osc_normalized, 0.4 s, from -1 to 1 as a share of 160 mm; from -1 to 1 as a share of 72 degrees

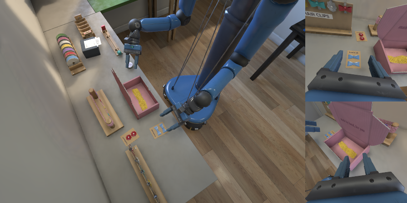R 545 -121 932, 52 59 -62, 76 -64 2, 40. L 548 264 882, 80 -14 -58, -16 -99 0, 78. Base. Camera 733 470 1672, -21 -39 -89, -86 52 -2

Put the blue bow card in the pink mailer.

[-0.099, -0.375, 0.126, 0.034, -0.018, -0.202, 0.14, 0.044, 0.005, -0.129, 0.003, -0.009, 0.067, -0.66, 0.000, 0.000, 0.000]
